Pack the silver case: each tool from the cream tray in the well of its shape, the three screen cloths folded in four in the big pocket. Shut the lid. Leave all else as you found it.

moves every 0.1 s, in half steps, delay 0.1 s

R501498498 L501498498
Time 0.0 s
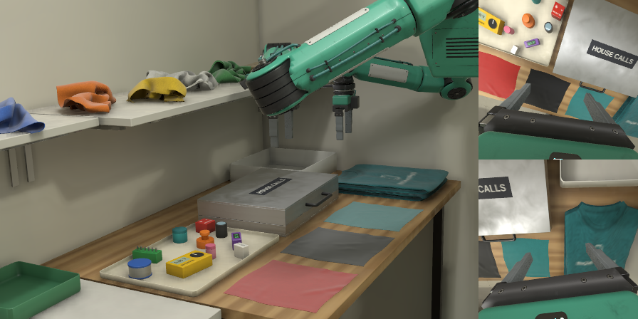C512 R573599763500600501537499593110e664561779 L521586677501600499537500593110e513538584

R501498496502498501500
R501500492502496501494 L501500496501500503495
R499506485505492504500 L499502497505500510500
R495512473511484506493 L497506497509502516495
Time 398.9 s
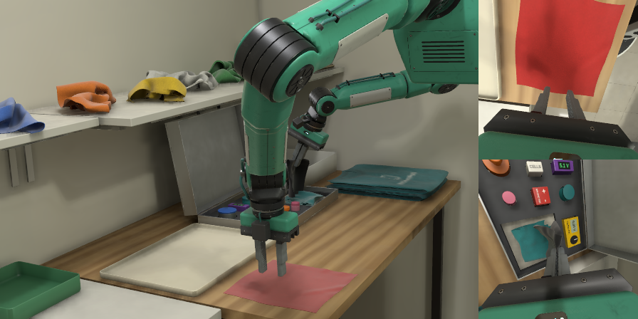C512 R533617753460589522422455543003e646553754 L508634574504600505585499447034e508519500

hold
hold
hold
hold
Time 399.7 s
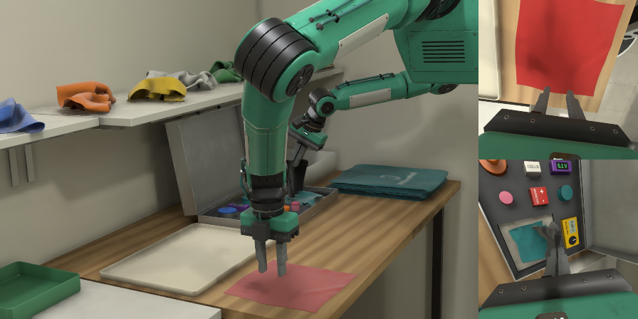C512 R531617754458588523422453542003e646554753 L508634574504600505585499447034e508519500

R469496515506500513500
R466496518508500513500
R469498516508500513500
R473500516506500513500
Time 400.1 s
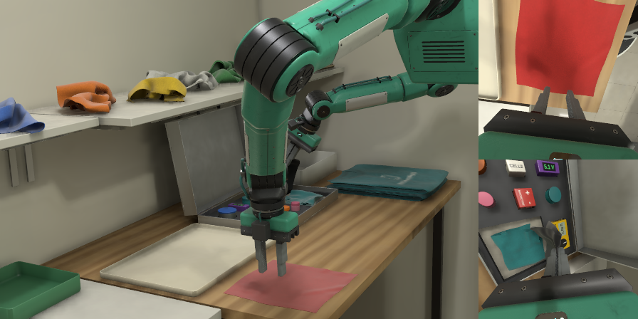C512 R525617757452584526426445539003e644555752 L508634574504600505585499447034e508519500

R484508509505500510500
R495514502
R507516498
R515518495
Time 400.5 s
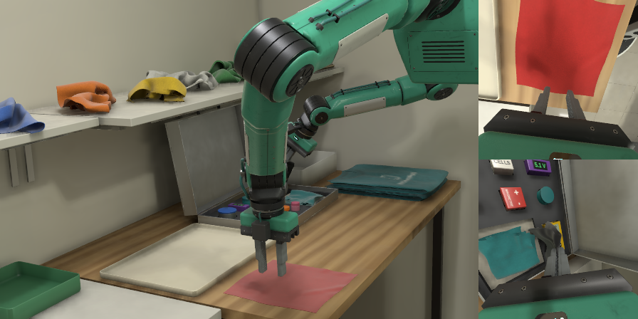C512 R522619759447580529430440538003e642557751 L508634574504600505585499447034e508519500

R520518490499500497500
R524514487
R524510487499500497500
R521510488499500497500
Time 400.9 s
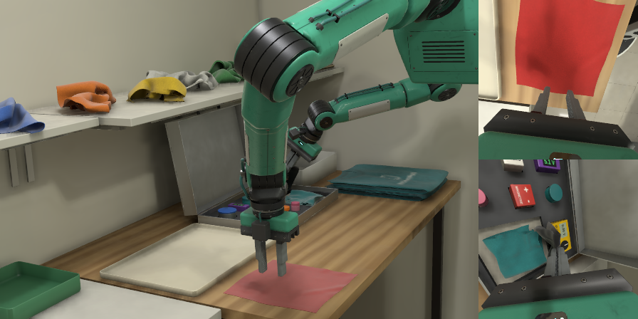C512 R526623757448581528429441538003e645558750 L508634574504600505585499447034e508519500

R515506493
R508502496
hold
R503500499
hold
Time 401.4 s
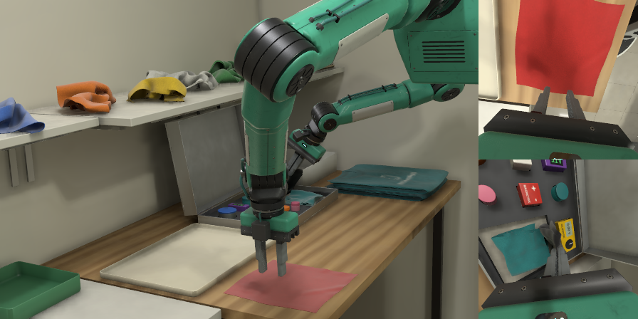C512 R528624756449582528428442539003e647558750 L508634574504600505585499447034e508519500

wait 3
R503498499
R505500498
R513504494
R518510491
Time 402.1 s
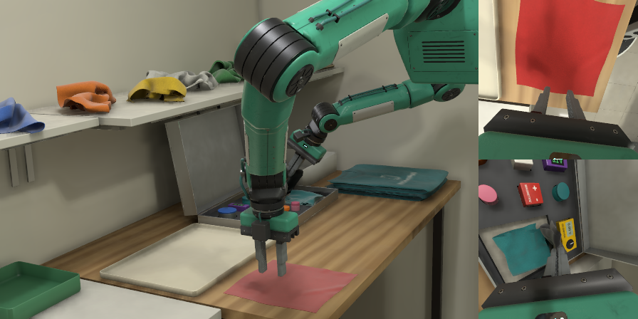C512 R529625755449582528428442539003e647558749 L508634574504600505585499447034e508519500

R520512490
R521512488
R524514487
R523516489
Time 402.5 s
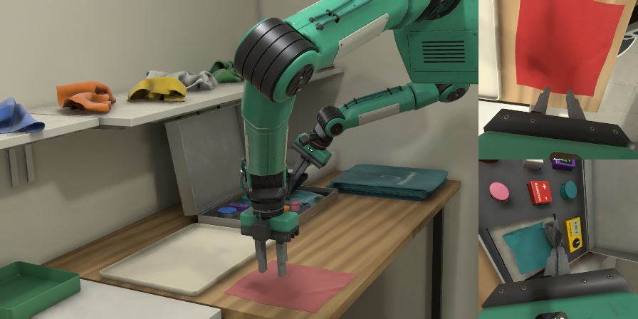C512 R533628753449582528428442539003e650559749 L508634574504600505585499447034e508519500

R520514490501500503500
R520514490502500505500
R519514490502500505500
R519514490502500505500
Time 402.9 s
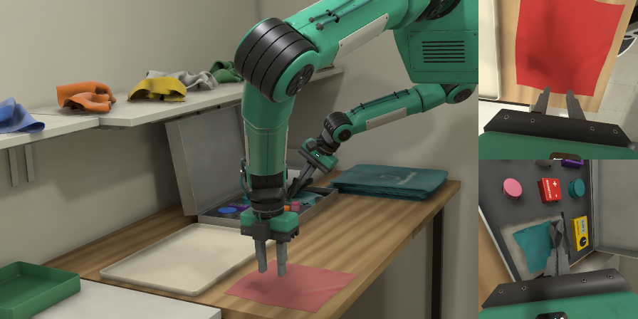C512 R537632750447580529430440538003e655560747 L508634574504600505585499447034e508519500

R519514490504500508500
R520514492504500508500
R518514491506500508500
R515514493506500508500
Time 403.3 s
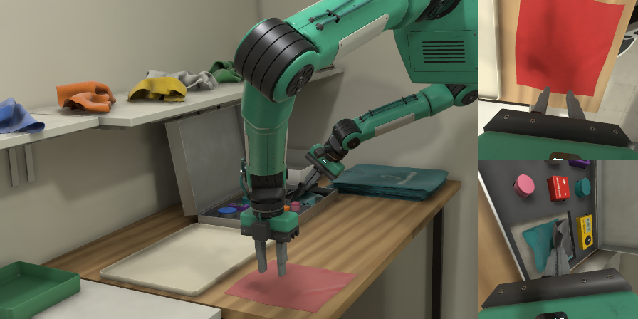C512 R541635749444577530432436537003e658561745 L508634574504600505585499447034e508520500

R515514493506500508500
R513510494504500508500
R508506494502500505500
R505502498501500503500
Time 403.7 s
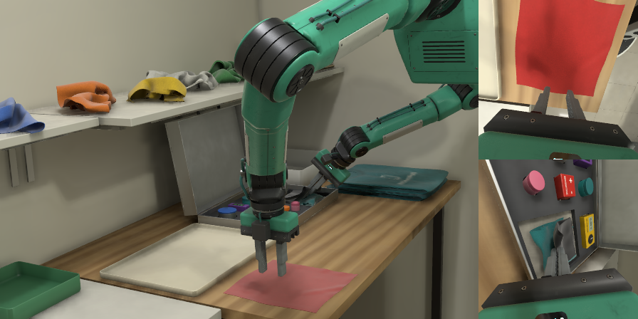C512 R543638747440573533436431535003e662564741 L508634574504600505585499447034e508520500

R503500499501500503500
hold
hold
hold
R502498501500500500513
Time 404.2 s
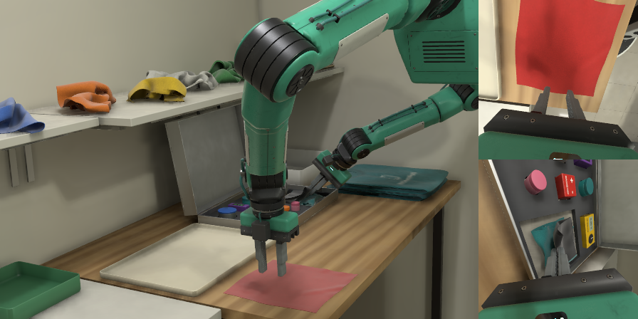C512 R543638747439572533437431534003e663564740 L508634574504600505585499447034e508520500

hold
hold
hold
R503498499
R503496497
